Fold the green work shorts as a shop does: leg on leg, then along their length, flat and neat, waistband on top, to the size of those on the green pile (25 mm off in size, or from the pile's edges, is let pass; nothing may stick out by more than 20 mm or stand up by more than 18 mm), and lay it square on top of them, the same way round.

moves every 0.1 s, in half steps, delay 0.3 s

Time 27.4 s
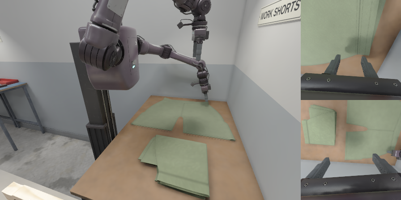C524 R557527430500600500516500599110e487444382 L612623510524597492532500595047e527526533

hold
L496496499
hold
hold
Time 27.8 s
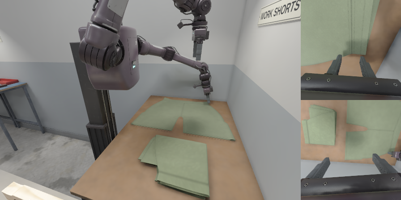C524 R557527430500600500516500599110e487444382 L617628513524597491533500595046e532529526

hold
hold
R497502499500502500500
R497506505502504499500
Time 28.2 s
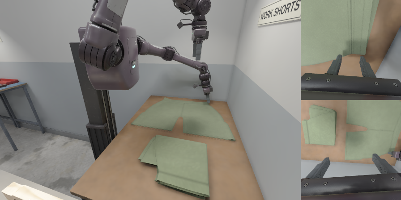C524 R557527430500600500516500599110e487444382 L617628513525597492532500595046e532529526

R497510511504508499500
R497512516506512498500
R498516520506516500500
R498520526508520499500
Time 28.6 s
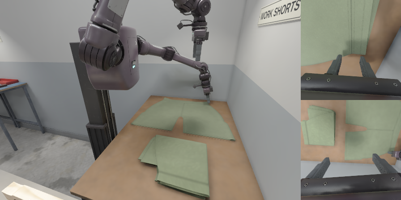C524 R557528432500600501519499598110e488444382 L617628513525597492532500595046e532529526

R497524530510524499500
R495526535511526501500
R494528540513530500500
R494528546515534501500
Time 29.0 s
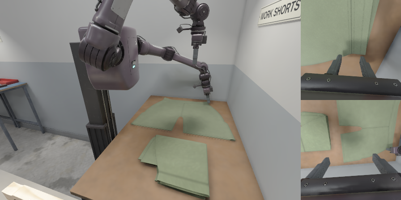C524 R557533437501600506532494595110e492446381 L617628513525597492532500595046e532529526

R493526549518538503500
R494524551518542504500
R492522553519546506500
R491520556522550508500
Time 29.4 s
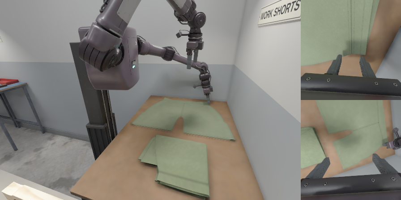C524 R557539447502599516554486583110e499450378 L617628513525597492532500595046e532529526

R490516558525552511500
R490512558526556515500
R491506556527560518500e546554485
R494500552530564521500e547560482
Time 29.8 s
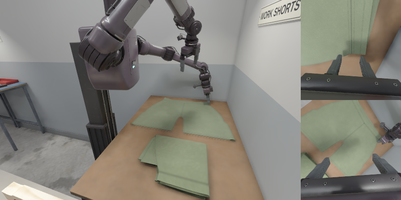C524 R556544460505595530581479554110e507457376 L617628513525597492532500595046e532529526

R499496549531566523500e541562484
R503492546530568528500e538564487
R507488540532572533500e535568486
R513484534535574537500e531570485
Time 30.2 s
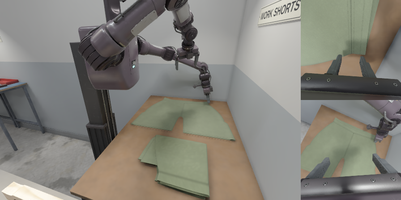C524 R555545473510588546599486506110e516468371 L617628513525597492532500595046e532529526

R518482523536574539500e527572487
R523480513537576540500e524576484
R531480504538578544500e520576489
R538484494539578548500e515580489
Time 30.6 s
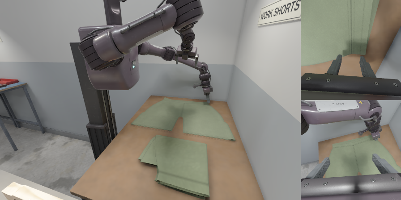C524 R558543481518578560586517453110e524483368 L617628513525597492532500595046e532529526

R545488483540578550500e510582486
R547492471540580550500e507578489
R551498462540580550500e501580489
R557508456540580550500e496584495
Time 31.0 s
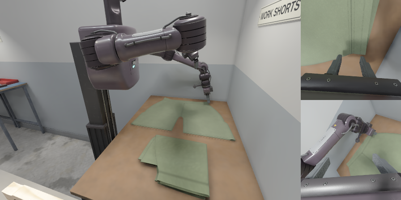C524 R566539482531568567533558426110e528499364 L617628513525597492532500595046e532529526

R559518451542580551500e492580501
R560528446544582549500e488578502
R558542440541582547500e484578508
R552552436541582547500e480574511
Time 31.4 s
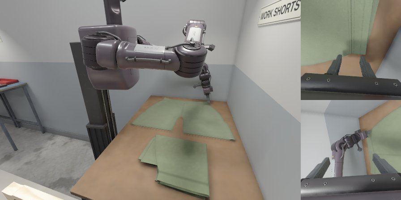C524 R579540473546562563464578449110e528518361 L617627513525597492532500595046e532529526

R546562430539582546500e476572510
R538570424535580543500e474568511
R526576422534580539500e472562510
R516582421530578539500e470558510
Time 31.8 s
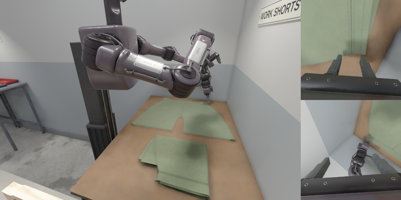C524 R592551460559564549423563512110e524535361 L617628513525597492532500595046e532529526

R507584420527574535500e468552513
R497584423523570532500
R488584426520566529500
R481580430515562525500
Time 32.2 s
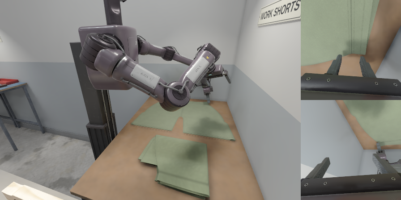C524 R598569442562573529434528570110e517550364 L617627513525597492532500595046e532529526

R475578432512560523500e471532508
R471572438509554520500e475526506
R470564442506548517500e477524506
R468558449505544515500e479520507
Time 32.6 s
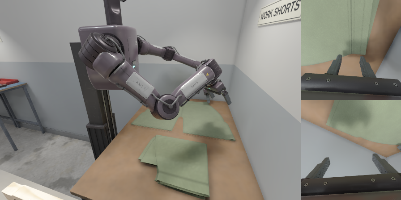C524 R596588426555583510474506596110e509561366 L617628513525597492532500595046e532529526

R468552456504540513500e481516506
R471542463502532512500e485514505
R473534469501526508500e489510504
R477526476500522506500e492506501
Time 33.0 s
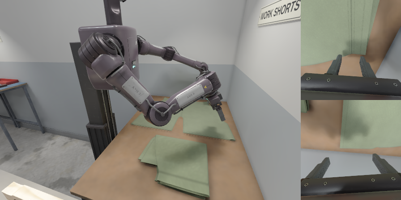C524 R589603414544590496510499599110e502568367 L617628513525597492532500595046e532529526

R483520480499516504500e496504501
R487510487501510504500
R491504492501504502500
hold
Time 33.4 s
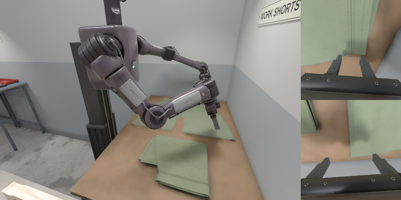C524 R585610408537592489530500596110e498571368 L617628513525597492532500595046e532529526

R497498499
hold
hold
hold
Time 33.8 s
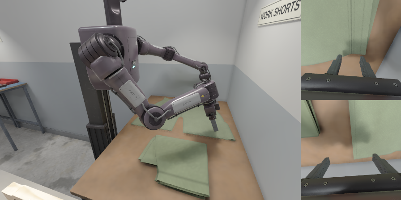C524 R584611407535593488532500595110e497572369 L617628513525597492532500595046e532529526

hold
R495496497
R494496496
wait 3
R515506501500500500492 L496498499
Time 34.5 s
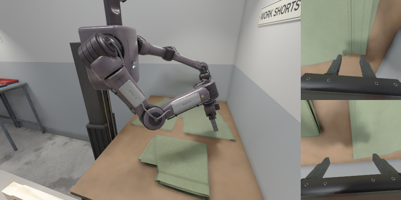C524 R583611407535593488532500595110e497572369 L617628513525597492532500595046e532529526

R535516503500500500481 L494498500
R545522502 L494500500
R549526501500500500468 L494500500
R551526500 L492500503
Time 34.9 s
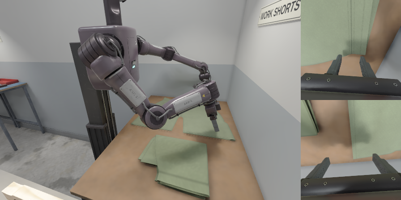C524 R586612407535593488532500595110e498571368 L617628513525597492532500595046e532529526

R549526502502500499482
R546528504 L494500500
R541528503501500497485 L494502500
R532526502 L494502500
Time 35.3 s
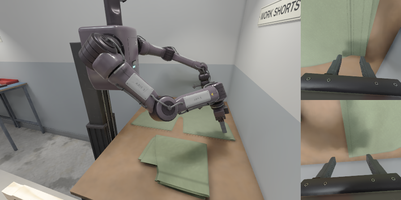C524 R598619408535593487533501595072e508563366 L616628514524597492532500595046e531529527

R523524501500498500495 L494502500
R515520501 L494502500
R506518500 L496504499
R504516499 L495506497
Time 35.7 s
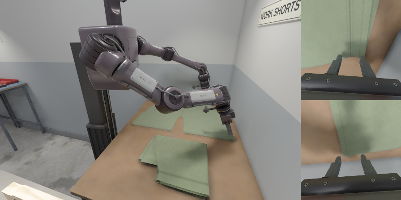C524 R607626408535593488533500594046e514556370 L616629514525597492532500595046e531530527

R501514497 L495506497
R497510499 L496506499
R496508499 L495504497
L495500497
